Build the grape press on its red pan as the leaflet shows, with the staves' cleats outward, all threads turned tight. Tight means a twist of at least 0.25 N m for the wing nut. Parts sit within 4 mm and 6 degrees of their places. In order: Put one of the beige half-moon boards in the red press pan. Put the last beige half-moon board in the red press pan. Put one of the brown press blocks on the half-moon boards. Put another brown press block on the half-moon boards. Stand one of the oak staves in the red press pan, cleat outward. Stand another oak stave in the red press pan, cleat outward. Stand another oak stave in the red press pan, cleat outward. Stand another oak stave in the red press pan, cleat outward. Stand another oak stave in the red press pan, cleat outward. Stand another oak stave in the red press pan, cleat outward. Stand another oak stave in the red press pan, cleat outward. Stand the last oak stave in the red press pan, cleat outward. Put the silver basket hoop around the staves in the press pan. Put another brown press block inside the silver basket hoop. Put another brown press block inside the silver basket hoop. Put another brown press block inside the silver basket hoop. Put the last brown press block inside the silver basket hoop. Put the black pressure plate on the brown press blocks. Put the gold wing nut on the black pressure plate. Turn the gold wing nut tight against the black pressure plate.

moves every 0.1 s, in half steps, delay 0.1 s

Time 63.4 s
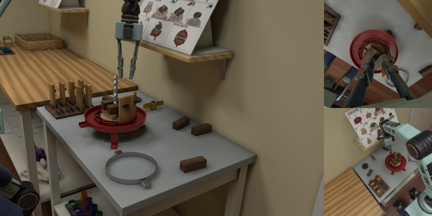C522 R466580540495599491600506505026e391484512

R413502559515468506500e453474487
R409506558518468505500
R409508554516468504500
R409512554516468504500
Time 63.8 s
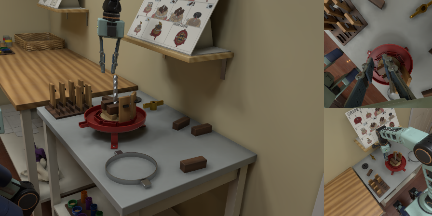C522 R449581551493600500596507527026e383480510

R411518555516470504500
R412526551515470501500
R416536549513472500500
R429546542512478499500
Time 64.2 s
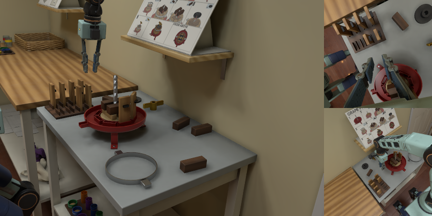C522 R426586564491599510585503552026e374476505

R449548532509486500500
R475544518506494501500
R489532508
R497516501
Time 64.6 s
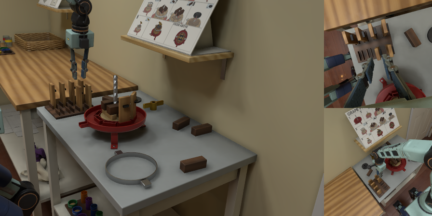C522 R417596570490598515580500559026e375477508

hold
R502500501500498500500
hold
R500500500500500500500
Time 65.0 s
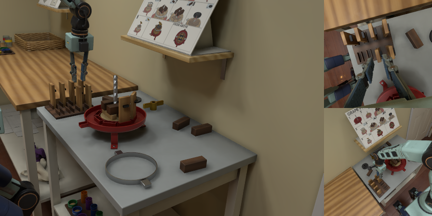C522 R417597570489598515580500560026e375477508

R499510502
R498528504
R496542507
R495546506
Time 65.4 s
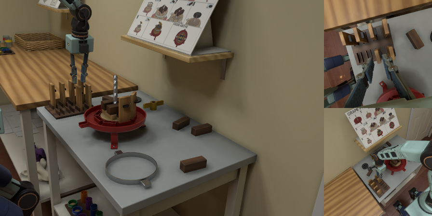C522 R416601571489598515580500560026e378478511

R495538504
R496524503
R499512502
hold
